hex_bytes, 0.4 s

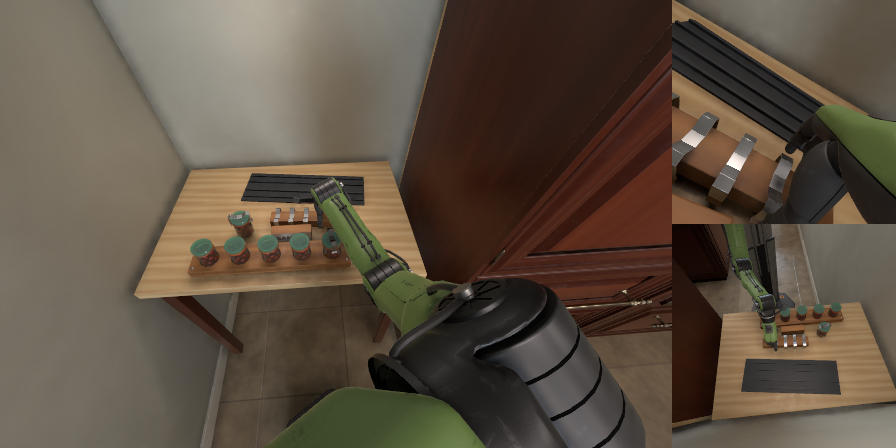R -54 655 589, -8 100 -1, 1 1 100, 54, tips 15 0 124, 15 94 125, 6 44 74, -10 40 66. Base. Camera 698, 0 77 64, 100 0 0

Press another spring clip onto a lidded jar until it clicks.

7FC7FE86D8077FE7E39BC7F7897800800767800800800800800800800800800800
